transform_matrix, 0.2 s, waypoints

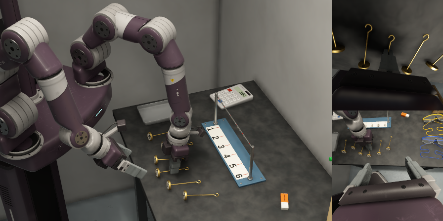R 364 -77 221, 41 54 -73, 82 -57 5, 94. L 376 145 14, -9 -9 -99, 72 -70 0, 1. Camera 1017 -1050 1288, -39 70 -60, 89 46 -3
right matrix: 0.391 0.822 0.415 0.364 0.621 -0.568 0.540 -0.077 0.679 0.047 -0.732 0.221; gripper: 0.094
left matrix: 0.692 0.716 -0.093 0.376 0.710 -0.698 -0.092 0.145 -0.131 -0.003 -0.991 0.014; gripper: 0.001

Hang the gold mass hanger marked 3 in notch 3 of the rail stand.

right matrix: 0.390 0.822 0.416 0.364 0.621 -0.568 0.540 -0.077 0.680 0.048 -0.732 0.221
left matrix: 0.696 0.713 -0.090 0.376 0.706 -0.701 -0.098 0.146 -0.133 0.005 -0.991 0.014; gripper: 0.000
